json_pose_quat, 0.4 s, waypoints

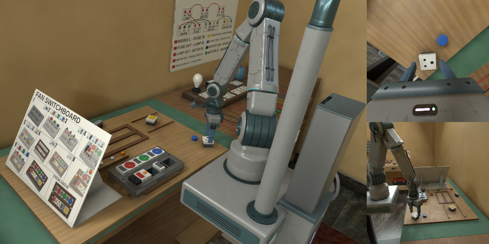R 338 -169 885, 0 1 -100, 73 -69 -1, 61. Base. Camera -274 821 1578, 53 -69 -48, -75 -65 10
{"arm": {"position": [0.338, -0.169, 0.885], "rotation": [0.005, -0.918, -0.396, -0.002], "gripper": 0.061}, "base": [0.000, 0.000, 0.000]}

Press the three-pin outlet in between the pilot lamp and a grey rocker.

{"arm": {"position": [0.338, -0.169, 0.870], "rotation": [0.004, -0.918, -0.396, -0.002]}}
